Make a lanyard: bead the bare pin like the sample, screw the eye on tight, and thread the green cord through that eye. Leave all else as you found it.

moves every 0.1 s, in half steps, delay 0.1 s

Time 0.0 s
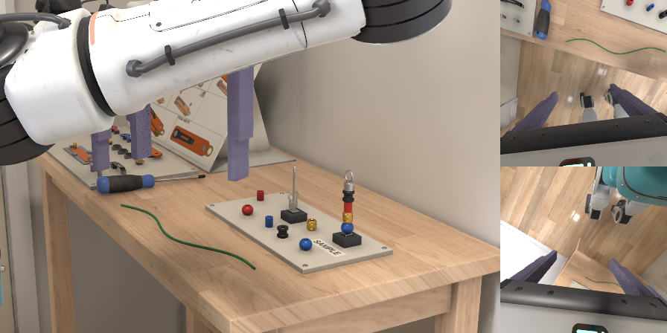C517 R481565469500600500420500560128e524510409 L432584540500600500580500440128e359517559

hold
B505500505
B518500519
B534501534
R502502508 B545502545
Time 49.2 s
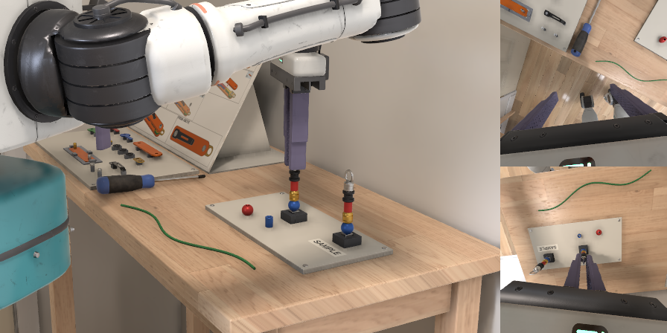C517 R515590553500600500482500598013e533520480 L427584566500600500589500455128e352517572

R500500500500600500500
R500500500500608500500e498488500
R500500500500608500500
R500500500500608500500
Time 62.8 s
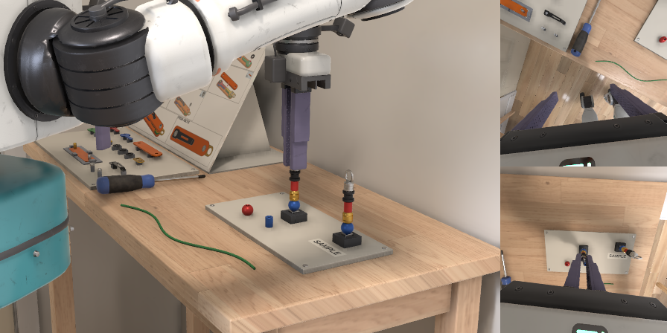C517 R515590553500600500533500406013e531514480 L427584566500600500589500455128e352517572

hold
R500500500
R500500500500500500500
hold
R500500500
hold
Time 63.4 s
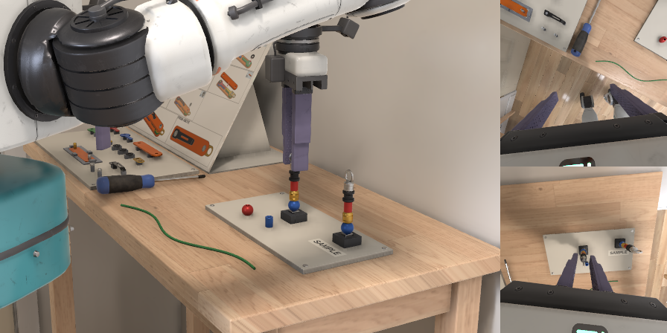C517 R516590553500600500527500404029e531514480 L427584566500600500589500455128e352517572

R500500500500496500500
R500500500500476500500
R500500500500450500500
R500500500500422500500
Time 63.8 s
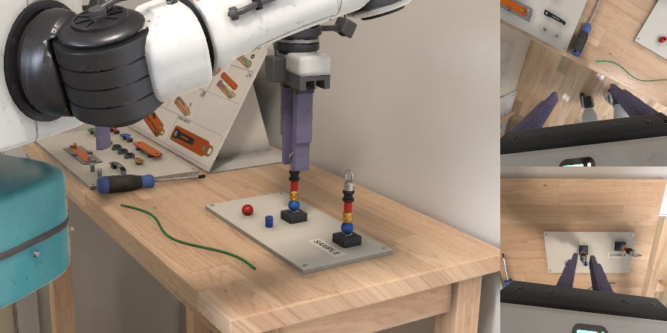C517 R516590553500600500540500408029e531514480 L427584566500600500589500455128e352517572

R500500500500400500500
R500500500502392500500
R500500500500392500500
R500500500500390500500e500504502
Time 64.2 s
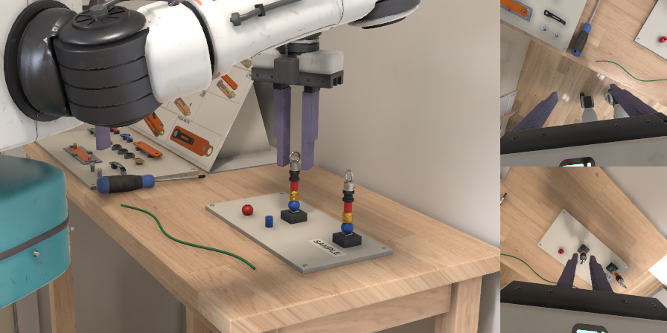C517 R515590553500600500592500460029e532516480 L427584566500600500589500455128e352517572

R500500500500390500500
R500500500500390500500
R500500500500390500500
R500500500500392500500
